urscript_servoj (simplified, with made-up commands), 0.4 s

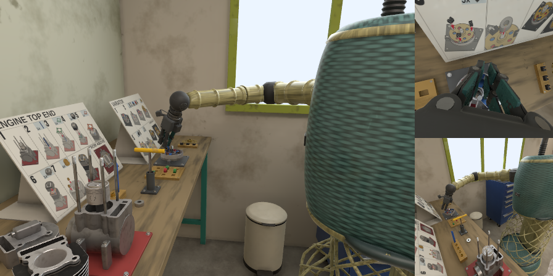R joints 83 52 92 105 56 80 66, 836 -291 90, 45 -17 -88, -19 -98 9, 11. Torso joints 596. Base. Camera 164 753 422, 39 -89 -24, -92 -40 2
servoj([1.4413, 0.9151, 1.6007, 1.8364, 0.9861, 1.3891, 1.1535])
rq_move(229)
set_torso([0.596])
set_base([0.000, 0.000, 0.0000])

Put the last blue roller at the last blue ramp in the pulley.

servoj([1.4350, 0.9162, 1.5953, 1.8318, 0.9798, 1.3784, 1.1533])
rq_move(236)
set_base([0.000, 0.000, -0.0004])
